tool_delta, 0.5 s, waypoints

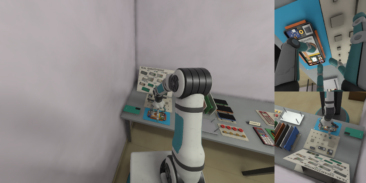R 207 738 515, 16 99 -2, 98 -16 7, 52, tips 0 -34 136, 111 -36 130, 20 28 136, -20 27 136, -113 -37 129. Base. Camera 780, 0 69 73, 100 0 0

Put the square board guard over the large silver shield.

R642479502506507417498t500501499i502500499m500498499r501499500l500501500 B499500500
